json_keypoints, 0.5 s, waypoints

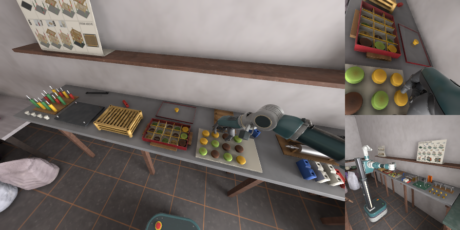R 489 -177 63, -2 -2 -100, 64 77 -3, 27, tips 15 17 124, 15 76 126, 6 43 74, -10 40 66, -21 39 60. Base. Head 9 46. Camera 133 8 541, 69 11 -72, 15 -99 0
{"arm": {"points": [491.5, -174.4, 182.6, 473.8, -195.1, 63.3, 504.2, -158.7, 61.9], "thumb": [14.6, 17.2, 124.1], "index": [15.1, 76.4, 125.6], "middle": [5.9, 43.0, 74.1], "ring": [-9.6, 40.0, 65.7], "little": [-21.2, 38.7, 59.6]}, "base": [0.0, 0.0, 0.000], "head": [0.149, 0.798]}

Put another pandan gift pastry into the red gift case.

{"arm": {"points": [513.4, -271.4, 175.7, 495.9, -289.9, 56.0, 528.5, -255.1, 55.4], "thumb": [14.8, 17.5, 124.1], "index": [15.1, 75.9, 125.6], "middle": [6.3, 43.1, 73.6], "little": [-21.0, 38.7, 59.7]}, "base": [-0.1, 0.0, 0.000]}
